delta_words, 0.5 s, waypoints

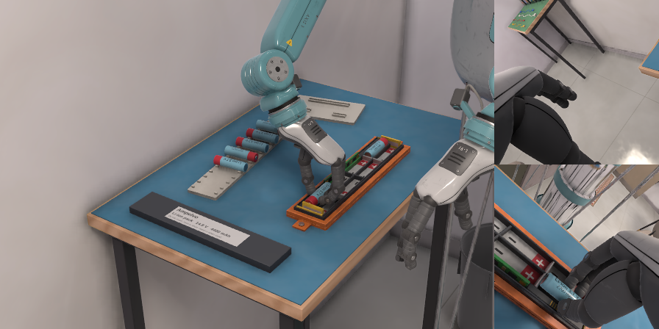R 99 702 1102, -5 100 6, 80 8 -59, 13, tips 15 33 124, 21 61 125, 4 62 125. L 229 602 822, 0 100 0, 80 0 60, 96, tips 15 12 123, 21 -106 124, 4 -106 125. Base. Camera 736, -2 51 86, 100 3 0

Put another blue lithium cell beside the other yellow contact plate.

R right 0 tipaway 0 open 7t500495500i500503500m500502500 B500500500
